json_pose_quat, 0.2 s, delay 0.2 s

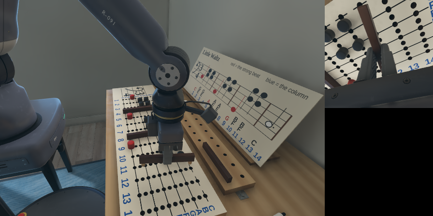R 460 -193 65, 0 0 -100, -21 -98 0, 11. Base. Camera 359 -481 383, 25 83 -50, 96 -28 1
{"arm": {"position": [0.460, -0.193, 0.065], "rotation": [0.001, 0.994, -0.106, -0.001], "gripper": 0.011}, "base": [0.000, 0.000, 0.000]}

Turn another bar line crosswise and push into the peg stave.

{"arm": {"position": [0.442, -0.192, 0.040], "rotation": [0.000, 1.000, -0.011, -0.001], "gripper": 0.000}}
